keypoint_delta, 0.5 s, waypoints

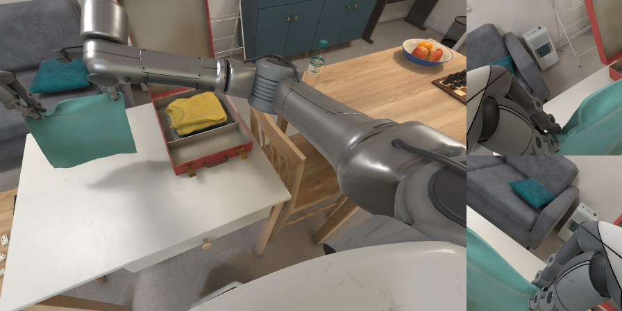R -329 395 507, -12 99 -7, -53 -1 85, 0, tips 16 38 136, 24 54 136, 6 53 136, -11 52 131. L -498 396 430, 20 98 6, 28 0 -96, 0, tips 17 -40 135, 27 -55 136, 6 -57 135, -11 -51 131. Base. Head -24 53. Camera 682, 0 80 60, 100 0 0

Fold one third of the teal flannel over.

R494532512t504529489i497485494m499492495r500500500 L491535516t503476491i495514494m500506498r500499500 B500500500
